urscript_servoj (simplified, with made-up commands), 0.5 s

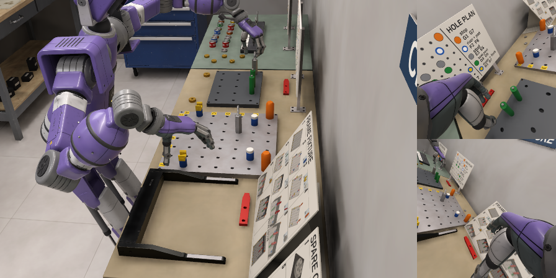R joints 20 59 36 114 90 -91 -20, 388 -383 243, 14 10 -98, 81 56 17, 96, tips 15 -12 123, 21 106 124, 4 106 125, -13 107 122. L joints 115 79 -105 75 116 -53 -39, 494 486 146, 0 -1 -100, -90 43 0, 39, tips 15 -20 125, 24 -74 126, 6 -73 126, -10 -40 66. Torso joints 495. Base. Camera 626 -1335 924, -15 82 -55, 99 15 -6
right: servoj([0.3434, 1.0303, 0.6211, 1.9902, 1.5707, -1.5869, -0.3517])
right: rq_move(0)
right: set_thumb([0.015, -0.012, 0.123])
right: set_index([0.021, 0.106, 0.124])
right: set_middle([0.004, 0.106, 0.125])
right: set_ring([-0.013, 0.107, 0.122])
left: servoj([2.0125, 1.3863, -1.8387, 1.3116, 2.0301, -0.9169, -0.6851])
left: rq_move(152)
left: set_thumb([0.015, -0.020, 0.125])
left: set_index([0.024, -0.074, 0.126])
left: set_middle([0.006, -0.073, 0.126])
left: set_ring([-0.010, -0.040, 0.066])
set_torso([0.495])
set_base([0.000, 0.000, 0.0000])

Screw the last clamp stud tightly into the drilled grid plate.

left: servoj([1.9785, 1.3758, -1.8204, 1.1249, 1.9248, -0.8524, -0.4595])
left: set_ring([-0.010, -0.040, 0.065])
